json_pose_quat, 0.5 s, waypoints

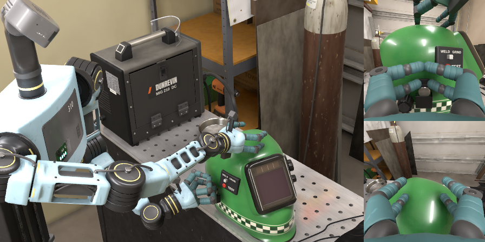R 536 331 265, 47 83 -30, 86 -50 -3, 64, tips 19 -40 131, 19 40 131, -19 40 131, -19 -40 131. L 433 268 136, 76 60 26, 62 -78 0, 0, tips 19 6 108, 19 -7 108, -19 -13 109, -19 13 109. Camera 737 -1091 1181, -24 83 -51, 97 24 -7
{"right": {"position": [0.536, 0.331, 0.265], "rotation": [0.306, -0.703, -0.395, -0.506], "gripper": 0.064, "thumb": [0.019, -0.040, 0.131], "index": [0.019, 0.040, 0.131], "middle": [-0.019, 0.040, 0.131], "ring": [-0.019, -0.040, 0.131]}, "left": {"position": [0.433, 0.268, 0.136], "rotation": [0.260, -0.575, -0.202, -0.749], "gripper": 0.000, "thumb": [0.019, 0.006, 0.108], "index": [0.019, -0.007, 0.108], "middle": [-0.019, -0.013, 0.109], "ring": [-0.019, 0.013, 0.109]}}

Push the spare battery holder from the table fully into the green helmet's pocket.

{"right": {"position": [0.536, 0.331, 0.259], "rotation": [0.302, -0.704, -0.397, -0.506], "middle": [-0.019, 0.033, 0.130], "ring": [-0.019, -0.040, 0.132]}, "left": {"position": [0.432, 0.267, 0.126], "thumb": [0.019, 0.004, 0.107], "index": [0.019, -0.006, 0.108], "middle": [-0.019, -0.011, 0.108], "ring": [-0.019, 0.011, 0.108]}}
